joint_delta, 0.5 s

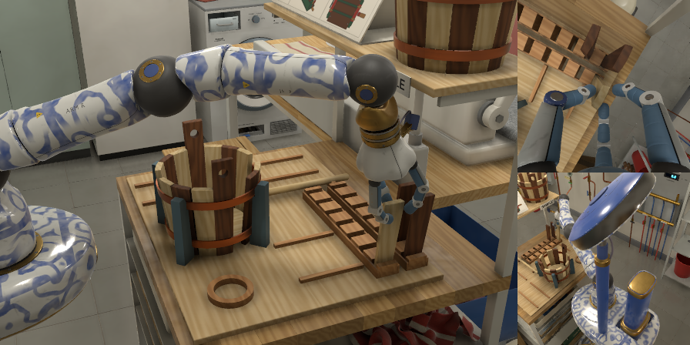R joints 11 66 -56 37 66 83 49, 699 -256 1045, 30 11 -95, 0 -99 -12, 28, tips 0 -22 147, 20 12 147, -19 11 147. Torso joints 573. Base. Camera 171 -1031 1565, 31 84 -44, 93 -36 -2

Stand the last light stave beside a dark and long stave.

R500500500499500500500484t500504499i491495500m509495500 B500500500
